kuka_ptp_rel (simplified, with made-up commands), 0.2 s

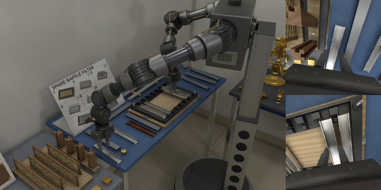R joints 72 4 -116 102 -66 -22 24, 355 -48 906, -3 2 -100, -29 -96 -1, 29. L joints 75 45 -125 51 -46 17 -95, 529 561 895, 0 0 -100, -36 -93 0, 38. Torso joints 927. Base. Camera -80 1573 1949, 31 -78 -54, -93 -36 -1

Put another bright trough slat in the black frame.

R: GRIP(0.0)
L: PTP_REL {A1 -0.01, A2 -0.04, A3 -0.02, A4 -0.07, A5 0.00, A6 0.05, A7 -0.01}
